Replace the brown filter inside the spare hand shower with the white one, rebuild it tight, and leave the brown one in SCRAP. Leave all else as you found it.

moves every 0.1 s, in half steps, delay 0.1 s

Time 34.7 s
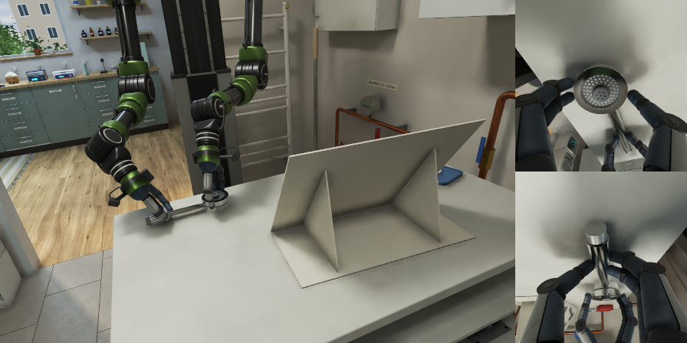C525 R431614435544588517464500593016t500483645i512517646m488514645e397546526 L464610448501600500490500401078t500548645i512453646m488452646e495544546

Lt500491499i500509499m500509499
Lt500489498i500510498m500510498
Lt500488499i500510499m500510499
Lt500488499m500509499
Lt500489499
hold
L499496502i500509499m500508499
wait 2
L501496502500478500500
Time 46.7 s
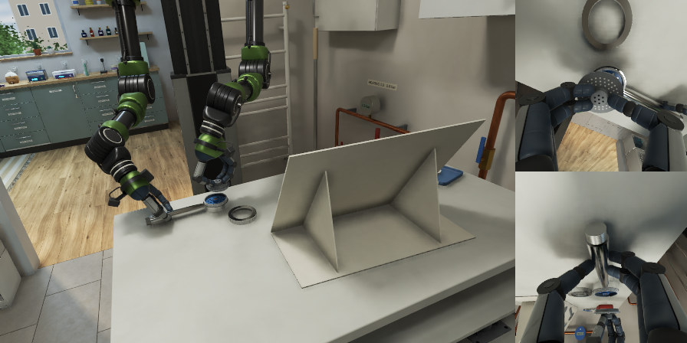C525 R431614435544588517464501593016t500483645i512517646m488514645e397546527 L469601449503600503428504430016t500517628i512483630m488483630e498544544

L591536530
L566568523500498500500
L539586515
L519584507500498500500
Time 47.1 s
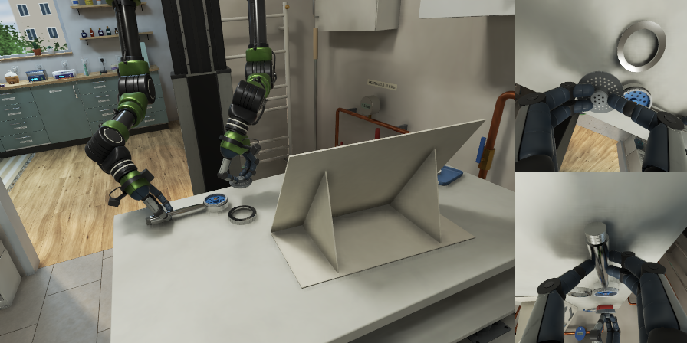C525 R431614435544588517464501593016t500483645i512517646m488514645e397546526 L485607454503600503430504429016t500517628i512483630m488483630e503546551

L507564504
L501540502
L501520502t500499500i500501500m500501500
Lt500501500i500499500m500499500
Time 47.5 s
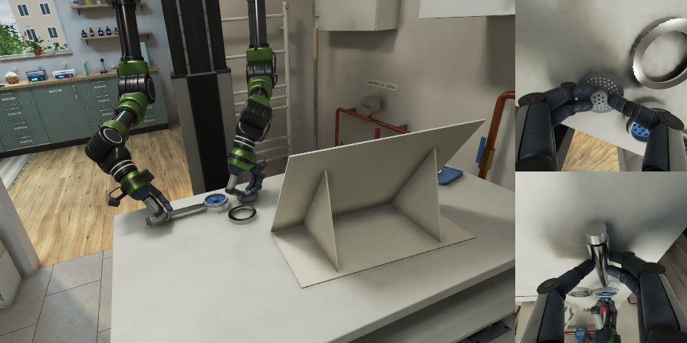C525 R431614435544588517464500593016t500483645i512517646m488514645e397546526 L486616454503600503430504429016t500517628i512483630m488483630e503546551

Lt500502500i500498500m500498500
Lt500504500i500496500m500496500
Lt500504500i500495500m500495500
Lt500504500m500497500
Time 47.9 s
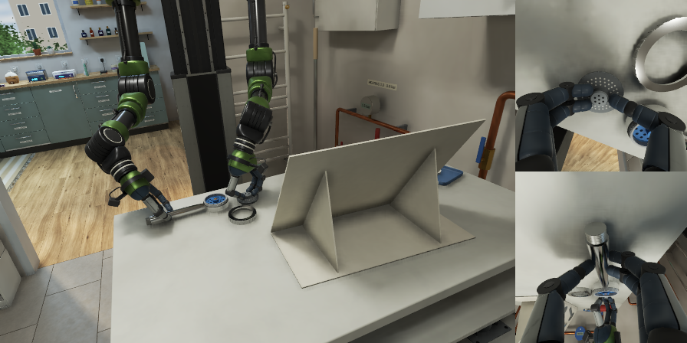C525 R431614435544588517464501593016t500483645i512517646m488514645e397546526 L486617454503600503430504429020t500519628i512481630m488481630e503546551

Li500498500
Lt500502500
Lt500502501
hold
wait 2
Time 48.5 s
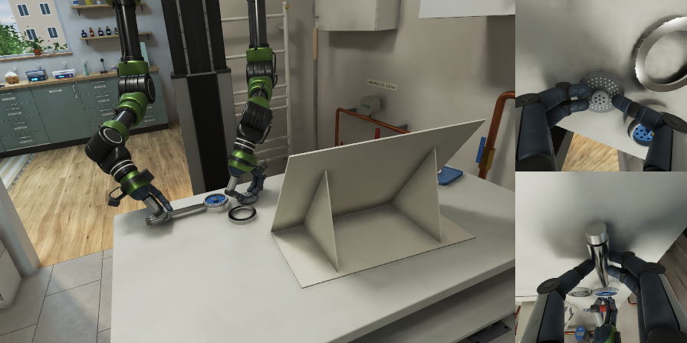C525 R431614435544588517464501593016t500483645i512517646m488514645e397546526 L486617454503600503430504429027t500522628i512478630m488478630e503546551

L499484502
L499468502
L499450502
L498436501t500497500i500504500m500504500
L488424499t500496500i500505500m500505500
